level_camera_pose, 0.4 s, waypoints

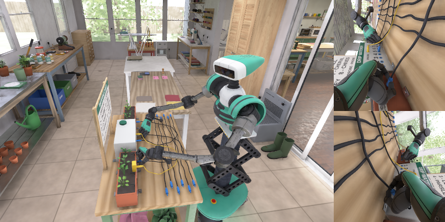R -171 853 1097, -58 78 -21, 21 -10 -97, 0, tips 21 42 106, 19 51 108, 7 46 61, -10 44 55, -23 43 49. L -152 828 824, -64 76 -7, 11 0 -99, 2, tips 21 -33 107, 19 -57 108, 7 -45 63, -10 -43 56, -22 -42 51. Base. Camera 864, 1 49 87, 100 -3 0
R457713524442578479521490403000t500500500i500500500m500500500r500500500l500500500 L462707456436576493511500401002t500500500i500500500m500500500r500500500l500500500 B500500500

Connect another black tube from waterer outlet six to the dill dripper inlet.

R457715525442580483521495402000t496496499i500502499m500499501r500499501l501499501 L462707456436576493511500401000t500475483i505522483
